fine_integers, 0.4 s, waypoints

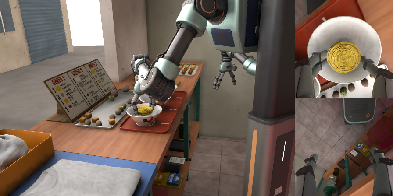R 388 -223 918, 0 0 -100, 0 100 0, 126, tips 0 -75 146, 12 74 147, -12 74 147. L 338 357 916, 0 0 -100, -18 98 0, 77, tips 0 48 146, 12 -46 147, -12 -45 147. Base. Camera -708 861 1380, 84 -42 -33, -47 -88 -5
38842,-22279,91760,3,-31400,11,12610,0,-7488,14559,1152,7362,14674,-1151,7362,14674,33815,35693,91594,2843,-31282,-19,7695,0,4824,14570,1151,-4612,14680,-1152,-4549,14660,0,0,0

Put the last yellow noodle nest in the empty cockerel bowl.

38880,-22254,91743,2,-31407,-4,12610,0,-7487,14560,1151,7360,14675,-1152,7360,14675,33607,35512,89370,2835,-31255,-23,8063,0,5062,14569,1152,-4819,14680,-1152,-4753,14660,-4,-6,0
